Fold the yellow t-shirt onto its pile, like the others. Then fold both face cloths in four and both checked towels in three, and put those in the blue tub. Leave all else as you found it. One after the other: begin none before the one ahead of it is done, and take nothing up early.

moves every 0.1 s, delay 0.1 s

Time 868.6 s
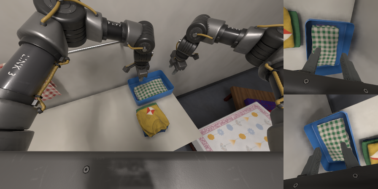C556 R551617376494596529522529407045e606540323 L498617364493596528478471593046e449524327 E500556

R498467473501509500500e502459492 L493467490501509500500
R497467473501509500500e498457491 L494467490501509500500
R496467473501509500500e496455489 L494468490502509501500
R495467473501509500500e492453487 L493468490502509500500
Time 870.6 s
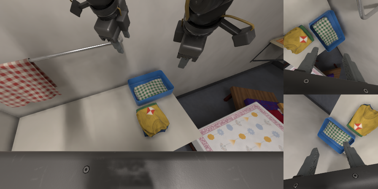C556 R537554323516590540467543416055e584469286 L485554343515591540533457584056e416484302 E500556

hold
hold
hold
hold
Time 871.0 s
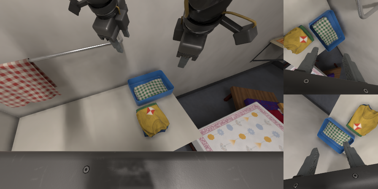C556 R537554323516591539467542415055e583469285 L485554343515591540533458584056e416484301 E500556

hold
L499500500
hold
hold
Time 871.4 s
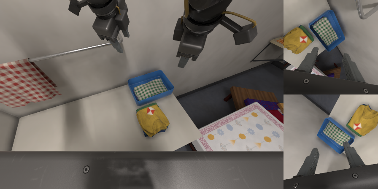C556 R537554323516591539467542415055e584469286 L485554343515591540533458584056e416484302 E500556

hold
hold
B495500500
B483500500
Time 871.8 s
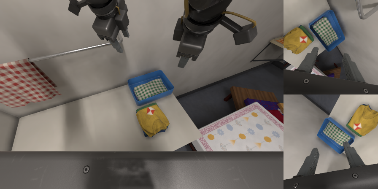C556 R537554323516591539467542415055e584469285 L485554343515591539533458584056e416484301 E500556

B468500500
B456500500
B451500500
B452500500
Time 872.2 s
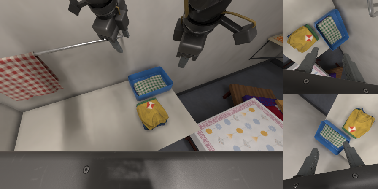C556 R537554323516591539467542415055e583469285 L485554343515591539533458584056e416484302 E500556

B462500500
R500503506500500500500 B478500500
B493500502
B500500510
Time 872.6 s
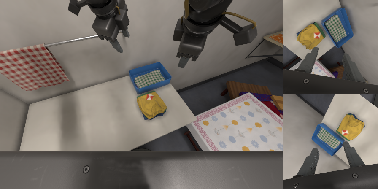C556 R537553323516590540467543416055e583469287 L485553344515590540533457584056e416484303 E500556

B501500521
R499499499 L498499499 B500500533
R497497494 L497497493500500499500 B500500543
L497497494 B500500553
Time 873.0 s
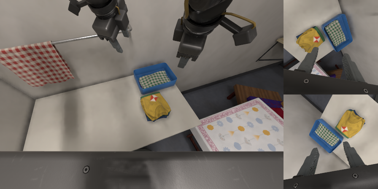C556 R537554323515590540467543416055e583469285 L485554343515591539533458585056e415484302 E500556

B500500561
B500500568
R500501503 L500501503 B500500573
L499500500 B500500575
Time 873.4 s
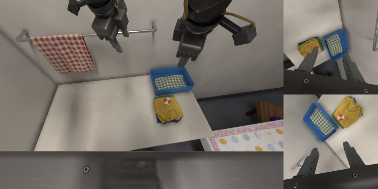C556 R537554323515591540467542416055e583469285 L485554343515591539533458585056e415484301 E500556

B500500577
B500500577
B500500575
B500500571
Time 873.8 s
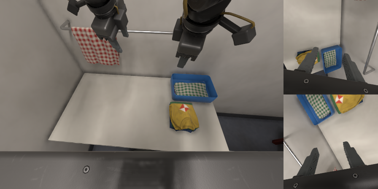C556 R537554323516590540467543416055e583469286 L485554343516591539533458585056e415484302 E500556

B500500566
B500500558
B500500550
B500500540
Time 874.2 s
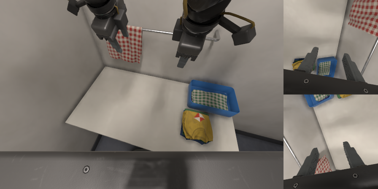C556 R537554323516590540467543416055e583469285 L485554343516591539533458585056e415484301 E500556

R501500499 L501500499 B500500529
R503500500 L503500500 B500500518
B502500507
R503500500 B511500500
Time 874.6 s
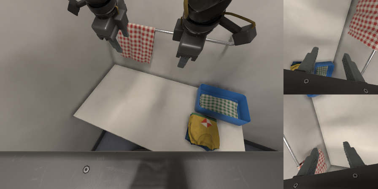C556 R537554323516590540467543416055e584469286 L485554343516591539533458585056e415484302 E500556

B525500498
B539500499
B549500500
B550500499
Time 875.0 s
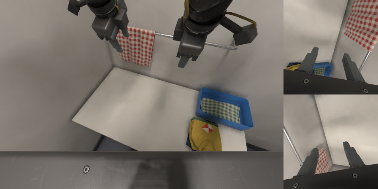C556 R537553323515590540467543416055e583469287 L485553343515591540533458584056e415484303 E500556

B545500499
B533500500
B518500500
hold
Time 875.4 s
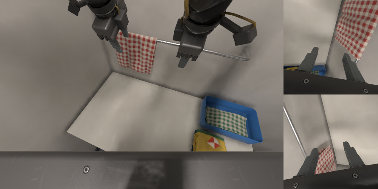C556 R537554323516591539467542415055e583469283 L485555343515591538533459585056e415484299 E500556

L500496490
hold
hold
hold
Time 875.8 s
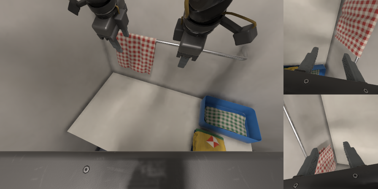C556 R537553323516590540467543416055e584469287 L485553344515591540533458584056e415485303 E500556

hold
hold
hold
hold
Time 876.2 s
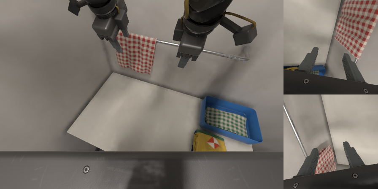C556 R537554323516590540467543416055e583469285 L485554343515591539533458585056e415484302 E500556

R496500505 L497500505
R493501513e490498500 L493501514
R489501521e484496498 L488501521
R485500524e482500504 L485500524
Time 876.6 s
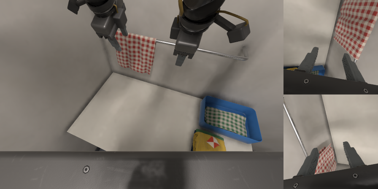C556 R534554328516591540467543416055e579469285 L482554348515591539533458585056e413486302 E500556

R482499527e481505511 L483500527
R483499529e481507514 L484500529
R484500532e481508514 L485500531
R486501533e481509513 L486500532
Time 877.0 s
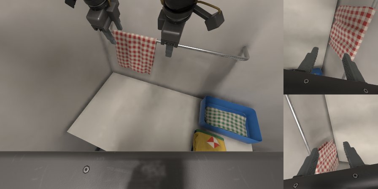C556 R527554340516591539467542416055e571471291 L476554361516591539533458585056e411489305 E500556

R486501533e481509512 L486500533
R487500531 L487500532
R487499531 L488500532501500500500
R488501531 L489500531
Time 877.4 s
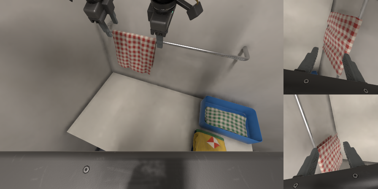C556 R521554354516591539467542415055e562476296 L470554375516591539533458585056e412492308 E500556

R490504532 L490503532
R491506533 L492506532
R493509533 L492509533
R493511532 L493511533
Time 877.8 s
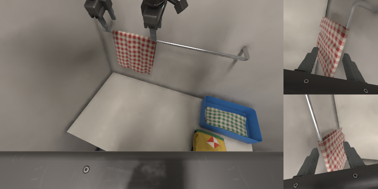C556 R517556368516591539467542415055e554482303 L465556389516591539533458584056e417497312 E500556

R494512530 L494512530
R495511527 L496511527
R497509521 L497508520
R498506514 L498506514
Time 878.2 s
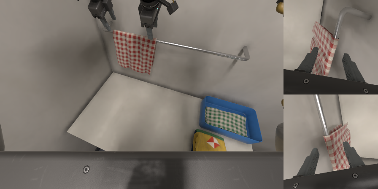C556 R515561380516591539467542415055e547490308 L463561400516591539533458585056e424502317 E500556

R499503507 L500503507
hold
L500499499
hold
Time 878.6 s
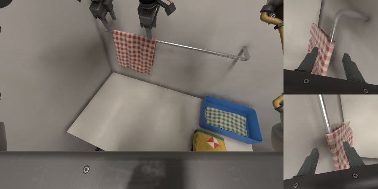C556 R514562382516590540467543416055e546492309 L463562402516591539533458584056e426504318 E500556

hold
hold
hold
R501500500 L501500500
hold
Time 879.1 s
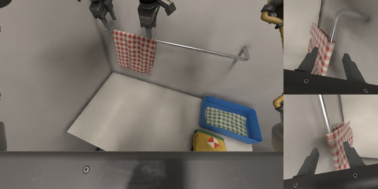C556 R514562382516590540467543416055e546491309 L463562402516591539533458584056e426504318 E500556

hold
hold
R500502500 L501502500
R500505501 L502505500
R500508501500501501500 L503508500
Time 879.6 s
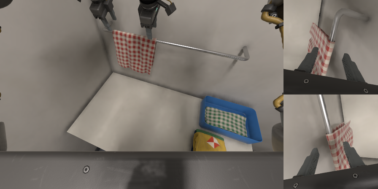C556 R515563382516590540467543416055e546492309 L463563403516591539533458584056e426504319 E500556

R500510501 L503510500
R500512502 L503512501
R500513503499500500500 L503513501
R500513503 L502514502500501500500e501504503
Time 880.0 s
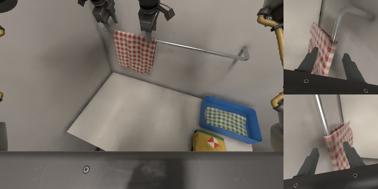C556 R514568383515591539466542416055e546495312 L465567403515591539533458584056e425507320 E500556

R500513503 L502514503
R502514503 L502513503500500500500
R503513503 L502513503
R502511504 L502511504
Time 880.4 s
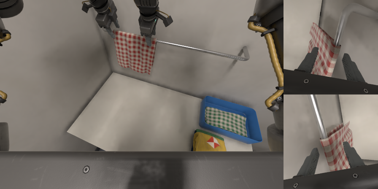C556 R515574385515591539466542416055e547498314 L466574404516591539533458584056e426509321 E500556

R502511504e503511507 L502510504
R501508503e503510507 L501508503
R501506502e502505504 L501506502
L500503501
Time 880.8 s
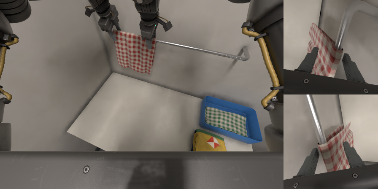C556 R515578386515591539466542416055e548502316 L466578406516591539534458584056e427512322 E500556

hold
hold
hold
hold
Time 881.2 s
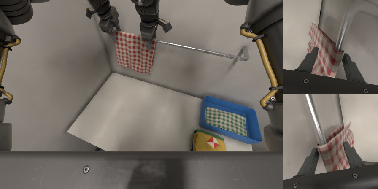C556 R516578386515591539466542416055e548502316 L466578406516591539533458584056e427512323 E500556

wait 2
R500500499 L500500499
hold
R500500498 L500500498
R500501498
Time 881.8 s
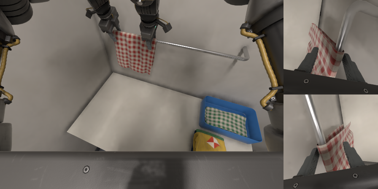C556 R516578386515591539466542416055e548502316 L466578406516591539533458584056e427512323 E500556

L500500499
R500503500 L500503500
R500506501 L500506501
R500508502 L501508502
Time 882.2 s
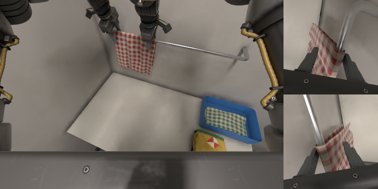C556 R515579386515591539466542416055e548502317 L466579405516591539533458584056e426513323 E500556

R501508502 L501508502
R501509502 L501508502
R501509501 L501508502
R501508501 L501509502
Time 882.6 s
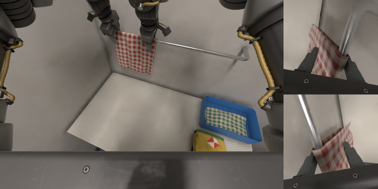C556 R516583387515591539466542416055e548505318 L466583406516591539533458584056e427515324 E500556

R501508502 L501509502
R501509502 L501508502
R501509502 L501508502
R501508502 L501509502
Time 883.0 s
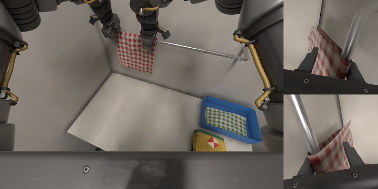C556 R516587388515591539466542416056e548507319 L467587407516591539533458584056e427518325 E500556

R500508502 L501508501
R500508502 L500508501
R500508502 L500508502
R500506501 L500507502
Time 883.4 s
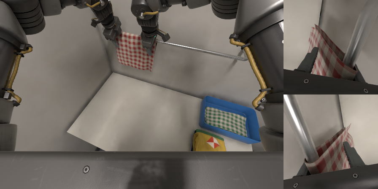C556 R517590389515591539466541415056e548510321 L467590409516591539534458584056e429520326 E500556

hold
hold
hold
hold
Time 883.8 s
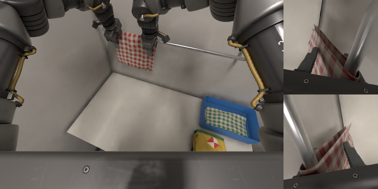C556 R517592390515591539466541415056e548510321 L467592409515591539534458584056e429521326 E500556

hold
hold
hold
hold
